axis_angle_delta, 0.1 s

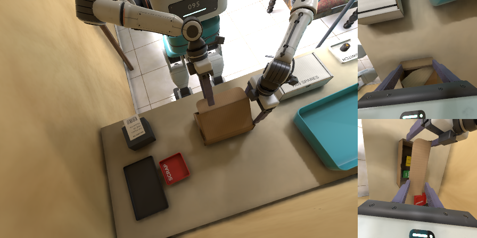R 510 -61 201, 52 2 -86, 85 3 52, 50. L 564 106 81, 0 -12 -99, 100 2 0, 103. Base. Camera 827 -153 846, -39 -6 -92, 26 95 -17

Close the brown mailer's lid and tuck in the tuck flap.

right position: 0.4 0.0 -0.2; rotation: -0.32 0.89 -0.34 0.2
left position: 0.0 0.1 -1.9; rotation: 0.95 0.29 0.13 1.0; gripper: 10.4
base: 0.0 0.0 0.0
